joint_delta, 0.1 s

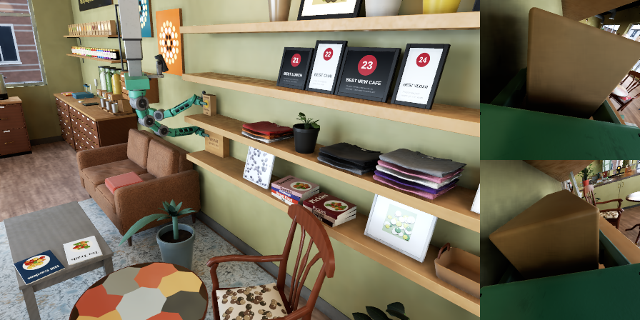R joints -23 18 20 49 54 111 57, 597 -246 1037, 37 -93 0, -93 -37 0, 81. L joints -27 19 45 55 76 -57 -34, 586 -247 1319, 37 -93 0, -93 -37 0, 79. Torso joints 375. Base. Camera -93 -3058 1845, 30 89 -34, 95 -32 0

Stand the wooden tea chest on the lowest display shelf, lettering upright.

R464504499493476552477500 L524437529555517466520500
